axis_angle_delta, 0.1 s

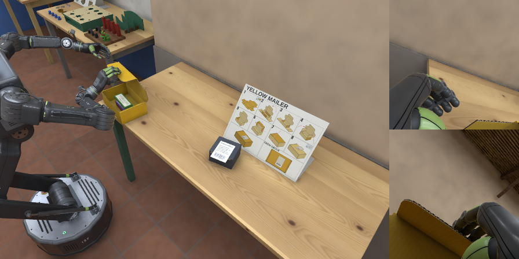R 530 -21 1025, 98 -1 -21, 21 1 98, 40, tips 15 19 125, 21 74 126, 4 75 126, -13 75 121, -27 77 109. L 573 219 1026, 21 -90 -38, -97 -22 0, 41, tips 15 -19 124, 21 -75 125, 4 -75 125, -12 -76 122, -27 -78 110. Base. Camera 65 -1256 1808, 46 56 -69, 78 -63 0

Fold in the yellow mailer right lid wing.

right position: -2.2 -0.7 0.2; rotation: 0.12 0.98 0.17 3.0; gripper: 4.0; thumb: 0.0 -0.1 0.0; index: 0.0 -0.1 0.0; middle: -0.1 0.0 -0.1; ring: 0.0 0.1 0.0; little: 0.0 0.1 0.0
left position: 0.0 0.0 0.0; gripper: 4.1; thumb: 0.0 0.0 0.0; middle: 0.0 0.0 0.0; ring: 0.0 0.1 0.0; little: 0.0 0.0 0.0
base: 0.0 0.0 0.0
